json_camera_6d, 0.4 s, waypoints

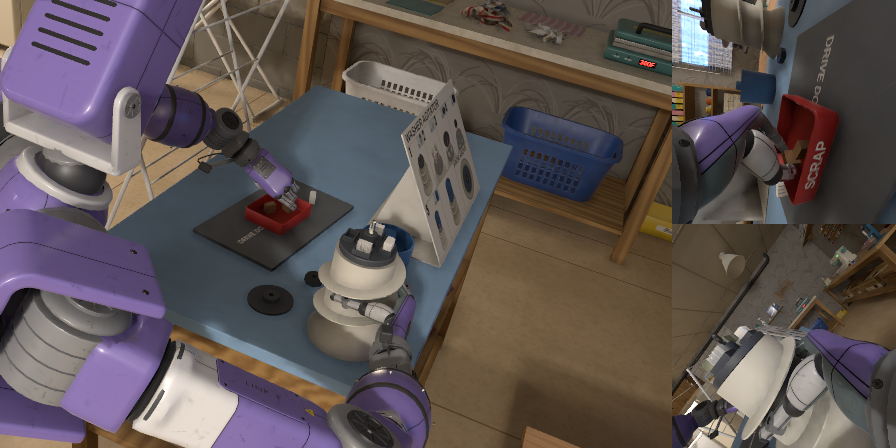R 51 104 1182, -60 -49 63, 79 -29 54, 96, tips 14 -15 122, 21 105 124, 4 101 127, -13 117 115. L -106 -47 1526, 36 45 82, -68 -48 56, 10, tips 15 -28 124, 16 -62 126, 7 -45 62, -11 -43 56. Base. Camera 807, 17 -84 -52
{"right": {"position": [0.051, 0.104, 1.182], "rotation": [0.088, -0.821, -0.564, 0.793, -0.285, 0.539], "gripper": 0.096, "thumb": [0.014, -0.015, 0.122], "index": [0.021, 0.105, 0.124], "middle": [0.004, 0.101, 0.127], "ring": [-0.013, 0.117, 0.115]}, "left": {"position": [-0.106, -0.047, 1.526], "rotation": [-0.644, 0.754, -0.131, -0.677, -0.482, 0.556], "gripper": 0.010, "thumb": [0.015, -0.028, 0.124], "index": [0.016, -0.062, 0.126], "middle": [0.007, -0.045, 0.062], "ring": [-0.011, -0.043, 0.056]}, "base": [0.000, 0.000, 0.000]}

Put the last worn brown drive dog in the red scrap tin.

{"right": {"position": [0.051, 0.103, 1.182], "rotation": [0.086, -0.821, -0.564, 0.793, -0.286, 0.538], "gripper": 0.089, "thumb": [0.013, 0.015, 0.127], "index": [0.021, 0.096, 0.127], "middle": [0.004, 0.089, 0.128], "ring": [-0.012, 0.112, 0.117]}, "left": {"position": [-0.106, -0.048, 1.525], "rotation": [-0.644, 0.754, -0.131, -0.677, -0.482, 0.556], "gripper": 0.015, "thumb": [0.015, -0.025, 0.124], "index": [0.016, -0.066, 0.126], "middle": [0.007, -0.045, 0.062], "ring": [-0.011, -0.043, 0.056]}, "base": [0.000, 0.000, 0.000]}
